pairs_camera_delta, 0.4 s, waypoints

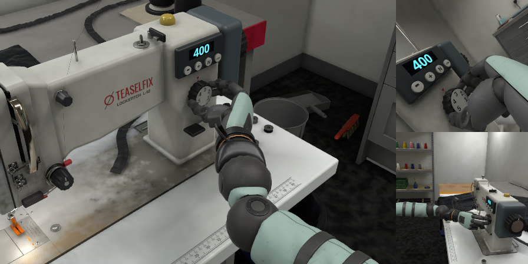R 12 -66 843, -65 -31 69, 72 -55 43, 38, tips 15 20 124, 23 74 125, 5 72 125, -12 41 58, -27 39 53. Base. Camera 1361, 1 -81 -59

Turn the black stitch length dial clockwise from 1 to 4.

position x=+0 y=+0 z=+0 rotation rx=-23.5 ry=-15.0 rz=+19.9 grip=-15 thumb thumb_x=+2 thumb_y=+13 thumb_z=-2 index index_x=-1 index_y=-8 index_z=-1 middle middle_x=+0 middle_y=-7 middle_z=-1 ring ring_x=+0 ring_y=+2 ring_z=-2 little little_x=+0 little_y=+1 little_z=-2 | base forward=+0 left=+0 turn_left=+0.0
